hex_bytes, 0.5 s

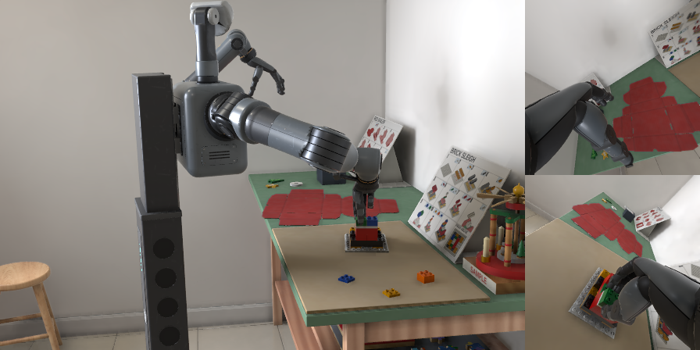R 275 522 1806, -1 100 1, 11 -1 99, 30, tips 16 21 123, 25 67 124, 6 67 124, -14 42 57. L 9 182 2347, 0 100 0, -96 0 -27, 96, tips 17 13 122, 29 -106 123, 6 -107 125, -18 -107 121. Base. Camera 629, -1 21 98, 100 3 0

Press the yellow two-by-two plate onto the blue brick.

80A7F778C80080080086E80C7B380180F8778028008798037FE7F88468097F6802800800800000800800800800800800800800800800800800800800800
